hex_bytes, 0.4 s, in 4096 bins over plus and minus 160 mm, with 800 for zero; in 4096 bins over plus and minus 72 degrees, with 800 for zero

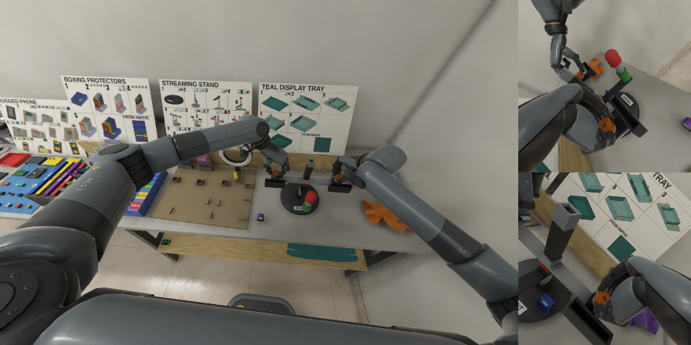R 313 530 423, 0 100 0, -10 0 99, 21, tips 17 29 123, 25 65 125, 6 66 125, -13 40 59. L 65 532 445, -1 100 1, -97 -1 22, 20, tips 17 -29 123, 25 -65 125, 6 -66 125, -13 -41 59. Head 6 50. Camera 707, 0 77 64, 100 0 0

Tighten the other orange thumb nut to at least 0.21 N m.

80880B8058027FACAFF078008008008008008008008008007FF80C7F68008087FC80F7F7B33F128008008008008008008008008007FF7F47EC800800
